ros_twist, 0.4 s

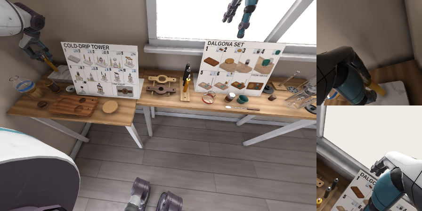R 781 -77 382, -1 1 -100, 94 34 0, 119, tips 21 -14 152, 30 130 154, 6 130 155. L 561 960 132, 1 -1 -100, 57 -82 1, 17, tips 21 -32 153, 23 -84 154, 9 -55 92. Base. Camera 221 25 550, 52 19 -83, 35 -94 0

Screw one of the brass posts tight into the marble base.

right_twist: {linear: {x: 0.000, y: 0.000, z: 0.000}, angular: {x: 0.00, y: 0.00, z: 0.00}}
right_gripper: {position: 0.119}
right_thumb: {thumb_x: 0.000, thumb_y: 0.000, thumb_z: 0.000}
right_index: {index_x: 0.000, index_y: 0.000, index_z: 0.000}
right_middle: {middle_x: 0.000, middle_y: 0.000, middle_z: 0.000}
left_twist: {linear: {x: 0.001, y: -0.001, z: 0.000}, angular: {x: 0.00, y: -0.01, z: 0.06}}
left_gripper: {position: 0.017}
left_thumb: {thumb_x: 0.000, thumb_y: 0.000, thumb_z: 0.000}
left_index: {index_x: 0.000, index_y: 0.000, index_z: 0.000}
left_middle: {middle_x: 0.000, middle_y: 0.000, middle_z: 0.000}
cmd_vel: {linear: {x: 0.000, y: 0.000}, angular: {z: 0.000}}
